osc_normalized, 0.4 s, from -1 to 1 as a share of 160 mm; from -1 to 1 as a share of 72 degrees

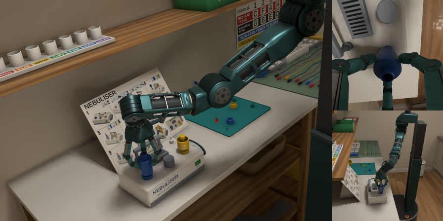R 254 523 150, 0 0 -100, -88 47 0, 48, tips 0 -33 153, 28 16 153, -28 16 152. Base. Camera -641 886 827, 78 -41 -47, -52 -84 -13

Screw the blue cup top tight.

[-0.007, 0.005, 0.000, -0.005, 0.005, 0.357, 0.25, 0.000, -0.022, 0.002, 0.026, 0.020, 0.003, -0.017, 0.012, 0.003, 0.000, 0.000, 0.000]
